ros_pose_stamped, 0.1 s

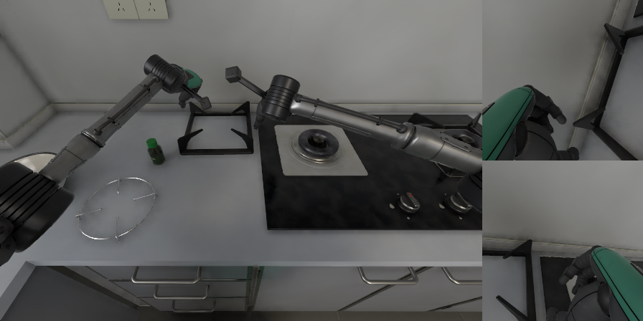R 659 -56 101, 34 25 -91, 86 -46 19, 22, tips 15 21 124, 15 73 126, 6 43 74, -10 40 66, -22 39 59. L 775 172 98, 40 35 -85, -86 47 -21, 22, tips 15 -21 124, 15 -72 126, 7 -44 74, -10 -40 66, -21 -40 60. Base. Head 0 35. Camera 170 0 431, 70 0 -71, 0 -100 0
right_pose: {position: {x: 0.6586, y: -0.0559, z: 0.1009}, orientation: {x: -0.828, y: -0.518, z: -0.213, w: 0.016}}
right_gripper: {position: 0.0218}
right_thumb: {thumb_x: 0.0148, thumb_y: 0.0211, thumb_z: 0.1239}
right_index: {index_x: 0.0149, index_y: 0.0725, index_z: 0.1257}
right_middle: {middle_x: 0.0063, middle_y: 0.0433, middle_z: 0.0740}
right_ring: {ring_x: -0.0097, ring_y: 0.0401, ring_z: 0.0657}
right_little: {little_x: -0.0215, little_y: 0.0390, little_z: 0.0594}
left_pose: {position: {x: 0.7748, y: 0.1716, z: 0.0979}, orientation: {x: -0.513, y: 0.813, z: 0.041, w: 0.272}}
left_gripper: {position: 0.0216}
left_thumb: {thumb_x: 0.0149, thumb_y: -0.0211, thumb_z: 0.1244}
left_index: {index_x: 0.0155, index_y: -0.0720, index_z: 0.1256}
left_middle: {middle_x: 0.0065, middle_y: -0.0436, middle_z: 0.0743}
left_ring: {ring_x: -0.0102, ring_y: -0.0402, ring_z: 0.0663}
left_little: {little_x: -0.0215, little_y: -0.0395, little_z: 0.0600}
base: {forward: 0.0000, left: 0.0000, turn_left: 0.000}
head: {pan: 0.000, tilt: 0.604}

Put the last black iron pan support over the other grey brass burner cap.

right_pose: {position: {x: 0.6503, y: -0.0366, z: 0.0974}, orientation: {x: -0.854, y: -0.458, z: -0.241, w: 0.047}}
right_gripper: {position: 0.0220}
right_thumb: {thumb_x: 0.0149, thumb_y: 0.0209, thumb_z: 0.1240}
right_index: {index_x: 0.0153, index_y: 0.0727, index_z: 0.1249}
right_middle: {middle_x: 0.0057, middle_y: 0.0438, middle_z: 0.0739}
right_ring: {ring_x: -0.0098, ring_y: 0.0401, ring_z: 0.0658}
right_little: {little_x: -0.0213, little_y: 0.0390, little_z: 0.0595}
left_pose: {position: {x: 0.8005, y: 0.1710, z: 0.0951}, orientation: {x: -0.449, y: 0.837, z: 0.075, w: 0.304}}
left_gripper: {position: 0.0219}
left_thumb: {thumb_x: 0.0150, thumb_y: -0.0209, thumb_z: 0.1244}
left_index: {index_x: 0.0154, index_y: -0.0722, index_z: 0.1257}
left_middle: {middle_x: 0.0065, middle_y: -0.0436, middle_z: 0.0747}
left_ring: {ring_x: -0.0097, ring_y: -0.0403, ring_z: 0.0661}
left_little: {little_x: -0.0213, little_y: -0.0395, little_z: 0.0600}
base: {forward: 0.0000, left: 0.0001, turn_left: 0.000}
head: {pan: -0.001, tilt: 0.603}
